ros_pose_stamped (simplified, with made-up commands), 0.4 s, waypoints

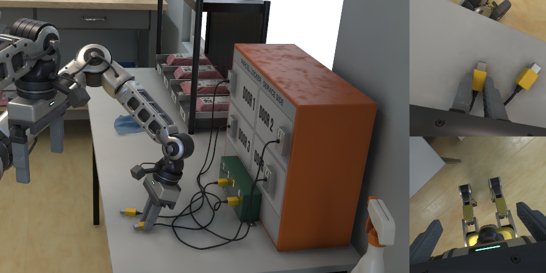R 279 -9 330, 0 0 -100, 0 -100 0, 110. L 365 333 16, -28 -19 -94, -57 82 0, 17. Base. Camera 720 -813 782, -18 90 -40, 97 22 7
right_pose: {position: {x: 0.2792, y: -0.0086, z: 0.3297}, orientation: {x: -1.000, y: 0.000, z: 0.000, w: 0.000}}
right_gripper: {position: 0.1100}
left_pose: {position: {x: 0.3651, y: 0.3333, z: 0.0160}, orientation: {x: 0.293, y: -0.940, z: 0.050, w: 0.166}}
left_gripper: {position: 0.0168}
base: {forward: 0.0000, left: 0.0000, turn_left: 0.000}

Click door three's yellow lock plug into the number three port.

left_pose: {position: {x: 0.3771, y: 0.3515, z: 0.0619}, orientation: {x: 0.164, y: -0.971, z: 0.028, w: 0.170}}
left_gripper: {position: 0.0000}
base: {forward: 0.0002, left: 0.0001, turn_left: 0.000}
